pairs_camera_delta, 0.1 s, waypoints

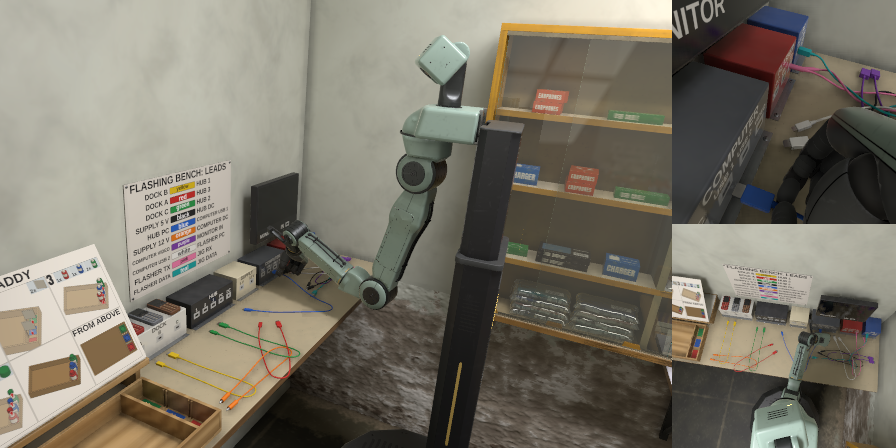R -203 193 1876, -48 81 34, 45 -10 89, 0, tips 22 45 129, 25 63 131, 8 53 81, -14 50 72. Base. Camera 817, 7 -95 -31

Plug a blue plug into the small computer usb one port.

position x=-6 y=-3 z=+0 rotation rx=+1.9 ry=-0.6 rz=-2.8 thumb thumb_x=+1 thumb_y=+2 thumb_z=-2 index index_x=+1 index_y=-4 index_z=-2 middle middle_x=+0 middle_y=+0 middle_z=+0 ring ring_x=+0 ring_y=+0 ring_z=+0
